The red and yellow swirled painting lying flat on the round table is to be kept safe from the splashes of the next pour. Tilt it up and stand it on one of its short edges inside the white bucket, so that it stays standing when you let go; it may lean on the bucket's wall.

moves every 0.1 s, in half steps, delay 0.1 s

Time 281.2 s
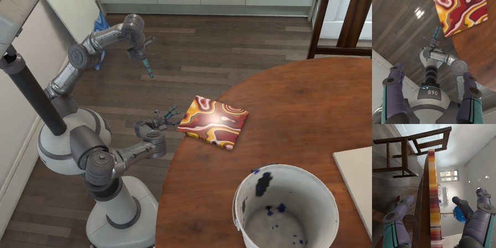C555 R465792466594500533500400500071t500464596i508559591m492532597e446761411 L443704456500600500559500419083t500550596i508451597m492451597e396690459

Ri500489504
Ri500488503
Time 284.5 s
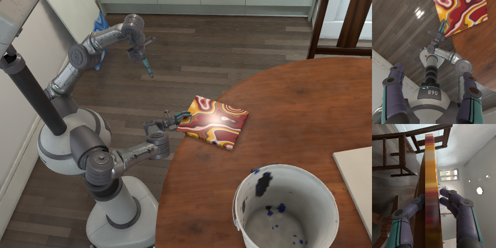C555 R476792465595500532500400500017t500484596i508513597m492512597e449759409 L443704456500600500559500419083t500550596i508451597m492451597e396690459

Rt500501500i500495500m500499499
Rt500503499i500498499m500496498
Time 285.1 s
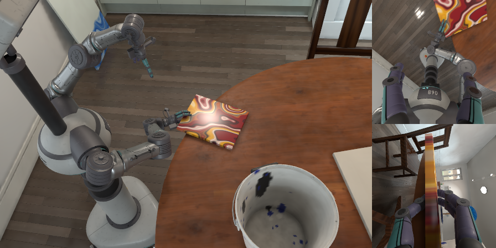C555 R476789465595505532506400497008t500489595i508508596m492508596e451757408 L443704456500600500559500419083t500550596i508451597m492451597e396690459

R510434495514500529500t500533468m500470477
R513430495516500530500t500532469e535460467
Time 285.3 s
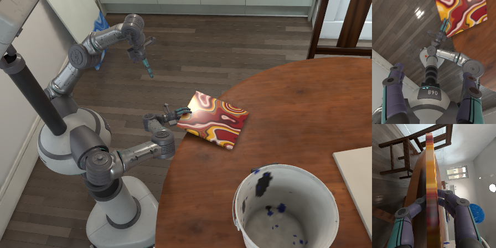C555 R477782464594513533516402493006t500490595i508508595m492507596e455752406 L443704456500600500559500419083t500550596i508451597m492451597e396690459

R515430492514500532500
R519430491516500533500
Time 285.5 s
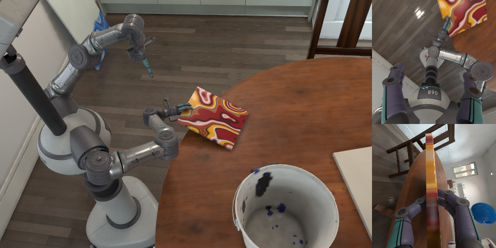C555 R478775464592522534527405487006t500490595i508508595m492507596e459748402 L443704456500600500559500419083t500550596i508451597m492451597e396690459

R524432489517500532500
R525434487517500532500
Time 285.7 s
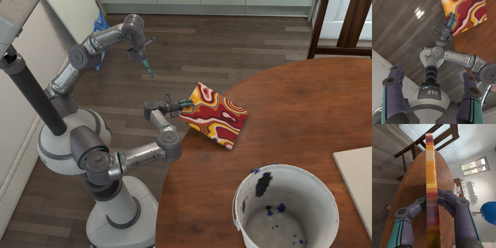C555 R480767463588531535539410481006t500490595i508508595m492507596e462743398 L443704456500600500559500419083t500550596i508451597m492451597e396690459

R528438484516500533500
R530440484516500533500
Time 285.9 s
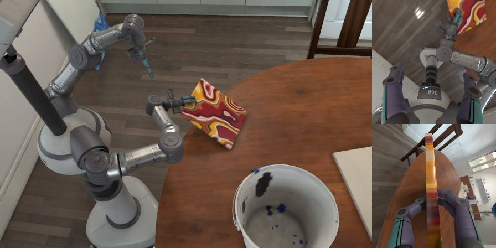C555 R484758461583541538553419474006t500490594i508508595m492507596e466737392 L443704456500600500559500419083t500550596i508451597m492451597e396690459

R535444483517500532500e511480464
R537448483516500530500
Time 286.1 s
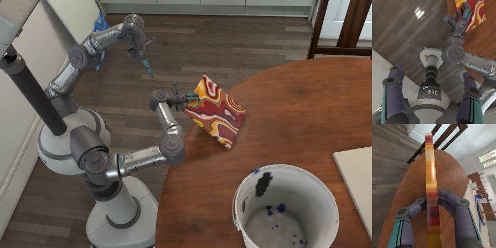C555 R488752459577549541562428469006t500490594i508508595m492507596e467735387 L443704456500600500559500419083t500550596i508451597m492451597e396690459

R539452481514498532500
R540456480516498533500
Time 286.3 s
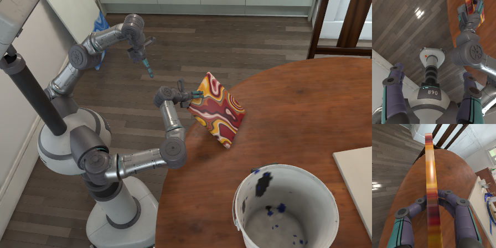C555 R491748458572554543568435467006t500490594i508508595m492507596e468734385 L443704456500600500559500419083t500550596i508451597m492451597e396690459

R541460478516500533500
R544464478517500532500
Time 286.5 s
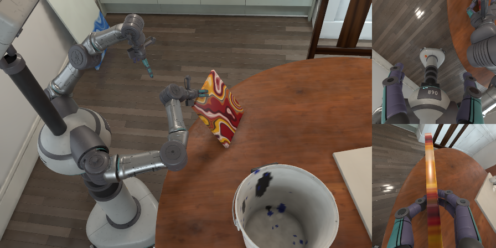C555 R495744455565560547576446463006t500490594i508508595m492508596e468731382 L443704456500600500559500419083t500550596i508451597m492451597e396690459

R546468476517500532500
R547474475514500532500
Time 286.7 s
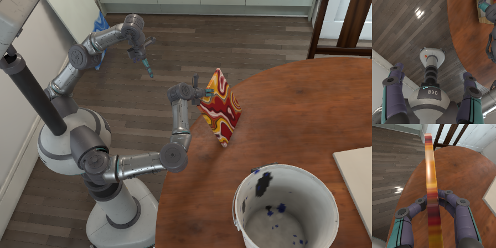C555 R500740453557564551582459460006t500490594i508508595m492508596e469730379 L443704456500600500559500419083t500550596i508451597m492451597e396690459

R547480475514500532500
R548484476514500532500t500532471i500472480
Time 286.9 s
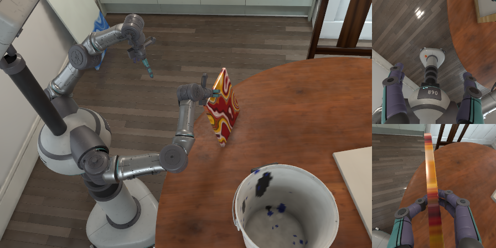C555 R507737450547568556587475458006t500490594i508508596m492508596e469728377 L443704456500600500559500419083t500550596i508451597m492451597e396690459

R546488476514500529500
R540492480514500526500
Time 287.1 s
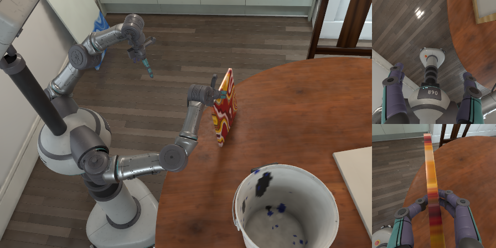C555 R511736448541570559589484457006t500490594i508508596m492508596e469728377 L443704456500600500559500419083t500550596i508451597m492451597e396690459

R530496484509500519500
R519498491506500514500
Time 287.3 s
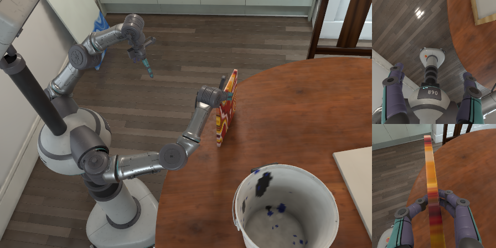C555 R516736445533571563590496457006t500490594i508508596m492508596e468727379 L443704456500600500559500419083t500550596i508451597m492451597e396690459

hold
R501500499
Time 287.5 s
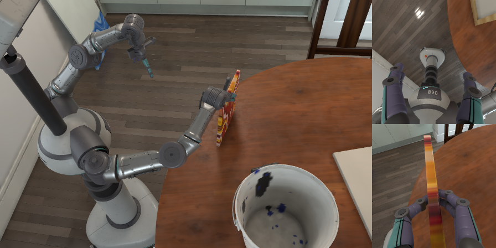C555 R517736445531571564590500456006t500490594i508508596m492508596e468727380 L443704456500600500559500419083t500550596i508451597m492451597e396690459

hold
hold
hold
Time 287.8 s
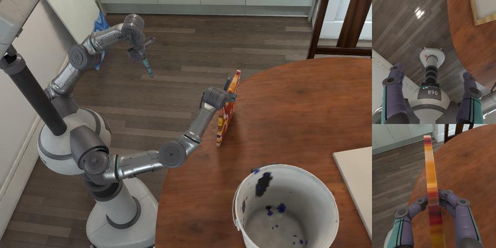C555 R517736445531571564590500456006t500490594i508508596m492508596e468727380 L443704456500600500559500419083t500550596i508451597m492451597e396690459

R499494499 L500494500e499494501
R499484499e501492501 L500486500e499486501
R500476500e500482503 L499476499e499476501
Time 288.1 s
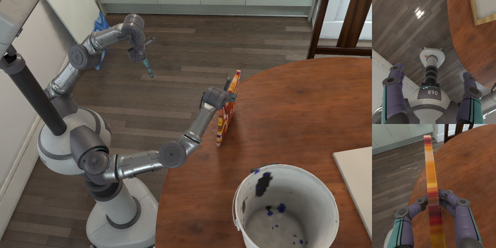C555 R517736445531571563590500456006t500490594i508508596m492508596e468726380 L443704456500600500559500419083t500550596i508451597m492451597e396689459

R499468501i500471479m500469476e500470500 L499468499e499468501
R497458500e500460500 L500460500e500462500
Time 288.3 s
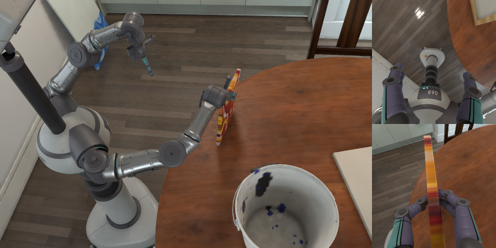C555 R517733445531571563590500456006t500490594i508508596m492508596e468725380 L443701456500600500559500419083t500550596i508451597m492451597e396687459

R499450499e500456500 L500452500e504460493
R500444500e500450503 L500446500e503456481
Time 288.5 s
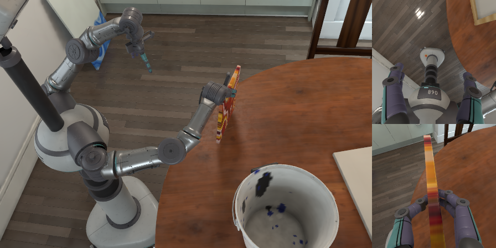C555 R517729445531571563590500456006t500490594i508508596m492508596e468720380 L443697456500600500559500419083t500550596i508451597m492451597e396683459

R500448500e499452501 L500448500e501454487
R499452499e500454500 L499452499e498454496
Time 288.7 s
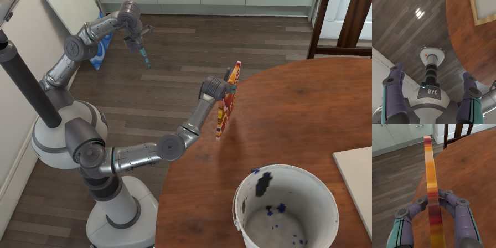C555 R517722445531571564590500456006t500490594i508508596m492508596e468715381 L443691456500600500559500419083t500550596i508451597m492451597e396678457

R500452500e500454500 L500452500e499456499
R500454500e500456500 L500454500e499456501
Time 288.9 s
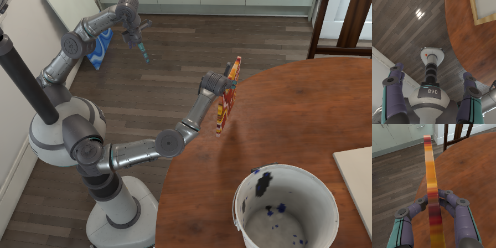C555 R517717445531571563590500456006t500490594i508508596m492508596e468710381 L443686456500600500559500419083t500550596i508451597m492451597e396673457

R499456499e500458497 L500456500e499456504
R499456499e500456497 L500456500e499456504
